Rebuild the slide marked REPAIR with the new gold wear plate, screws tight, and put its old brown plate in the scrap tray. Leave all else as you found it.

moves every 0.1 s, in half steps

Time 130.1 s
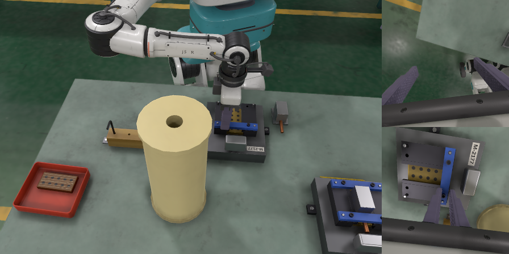C550 R524678402498600501492501400016e451606408 L649627452500600500406500465128e656564527

R511500532
R480502536
R459502521
R462502496
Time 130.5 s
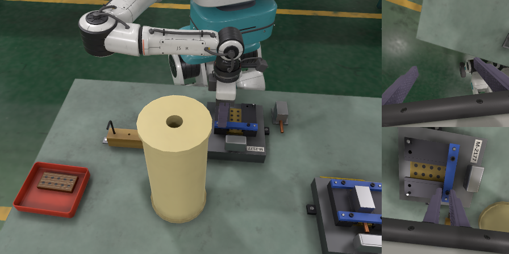C550 R522678404501600498492498400017e446607409 L650627452500600500407500464128e657564527

R492500469
R526500463
R546502479
R535502505
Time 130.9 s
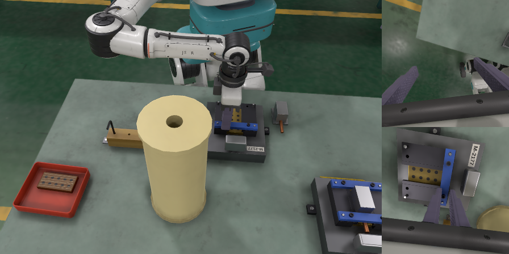C550 R525678402499600502492502400016e450607408 L650627452500600500406500465128e656564527

R507500532
R477500538
R457500522e457496517
R464500495e472492511
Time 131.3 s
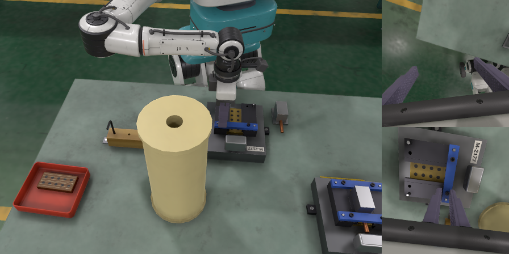C550 R521678404501600498492498400016e446607409 L650627452500600500407500465128e657563527

R489500468
R524500464
R544502480
R536502505
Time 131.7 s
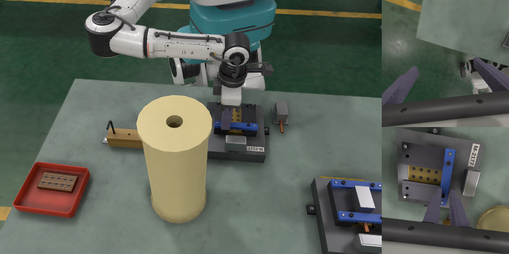C550 R525678402499600502492502400016e450607408 L650627452500600500406500465128e656564527

R507500534
R477502538
R455500523
R464500495
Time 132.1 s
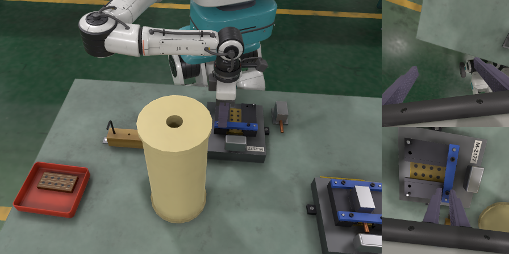C550 R521678404501600498492498400016e446607409 L650627452500600500407500465128e657564527

R490500470
R524500464
R544502480e544496482
R537502506e528492489
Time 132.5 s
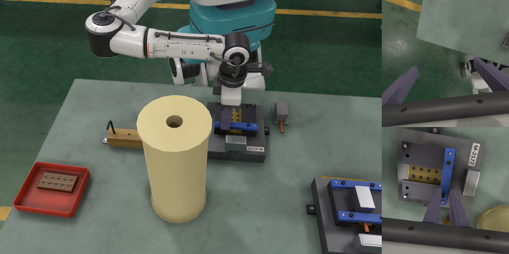C550 R524678402499600502493502400017e450607408 L649627453500600500406500465128e656564527

R509500533
R476502536
R455500523
R457502496
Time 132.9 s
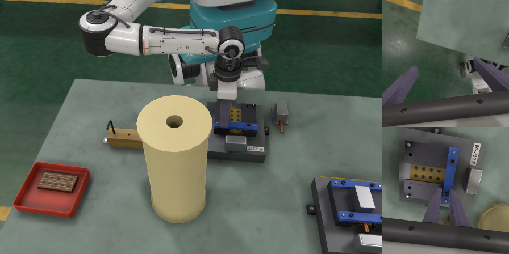C550 R522678404502600497492497400016e446606409 L650627452500600500407500464128e657564527

R481504469
R522502465
R544502480
R539500506
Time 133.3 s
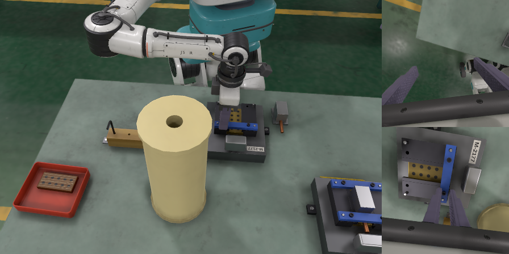C550 R524678402498600502493502400016e450607408 L649627452500600500406500465128e656563527

R519500531
R480502536
R457500522
R460502497
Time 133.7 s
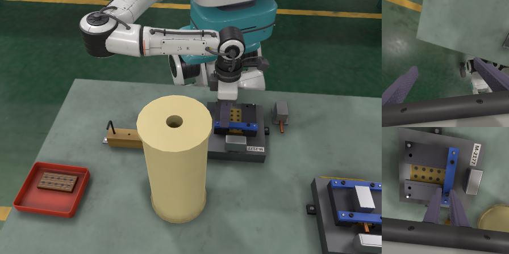C550 R522678404502600498492498400016e447607409 L650627452500600500407500464128e657564527

R479502470e500494500
R517500463e531494487 L499500498
R542502481e546498481 L501502497
R539502506
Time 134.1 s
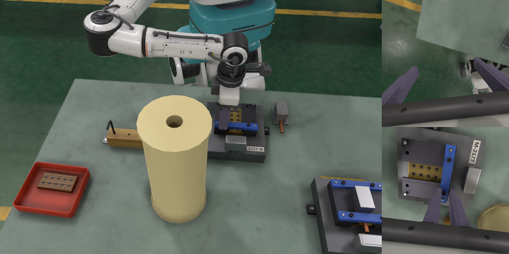C550 R523678402498600502493502400017e450607408 L649627452500600500406500465128e656563527

R519500531
R480502536
R457500522
R457502496
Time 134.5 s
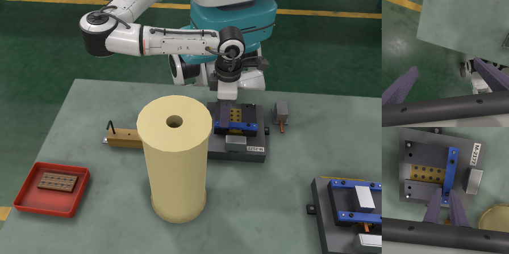C550 R523678404502600497492497400017e447607409 L650627452500600500407500464128e657564527

R478502472
R505500481 L499500498
R519502505 L501502497
R519502505
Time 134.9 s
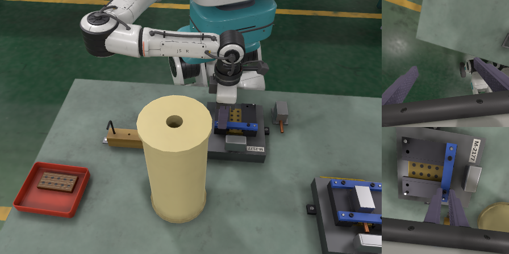C550 R523678403500600500492500400015e447607409 L650627452500600500406500465128e656563527

R509500505
hold
hold
R513500484
